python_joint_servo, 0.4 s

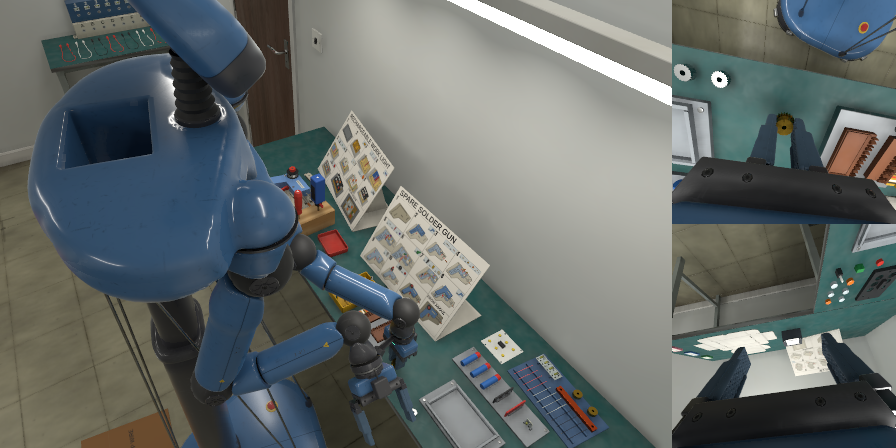R joints 5 -27 141 -44 -96 62, 285 -387 264, 14 -70 -70, 98 19 0, 94. L joints -44 25 58 0 -82 56, 435 -130 51, 0 0 -100, -21 98 0, 22. Torso joints 803. Base. Camera 20 -797 1289, 23 70 -68, 95 -31 1
right.servo_j([0.081, -0.472, 2.454, -0.767, -1.669, 1.091])
right.gripper.move(0.094)
left.servo_j([-0.772, 0.431, 1.008, 0.001, -1.438, 0.979])
left.gripper.move(0.022)
torso.move(0.803)
base.move(0.000, 0.000, 0.000)

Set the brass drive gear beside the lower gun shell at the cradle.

left.servo_j([-0.770, 0.410, 1.139, 0.001, -1.548, 0.977])
left.gripper.move(0.016)
